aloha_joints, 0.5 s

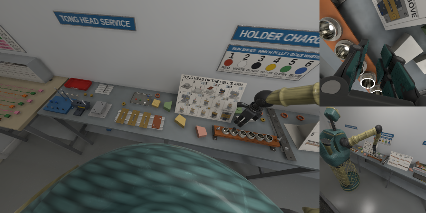R joints 132 46 9 117 -79 -38 -1, 602 -411 955, -1 -2 -100, 72 -70 0, 27. Torso joints 797. Base. Camera 121 16 1636, 57 14 -81, 23 -97 0
[2.302, 0.794, 0.164, 2.037, -1.372, -0.670, -0.019, 0.24, 0.797, 0.000, 0.000, 0.000]

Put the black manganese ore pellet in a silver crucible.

[2.246, 0.747, 0.156, 1.988, -1.334, -0.614, 0.318, 0.26, 0.797, 0.000, 0.000, 0.000]
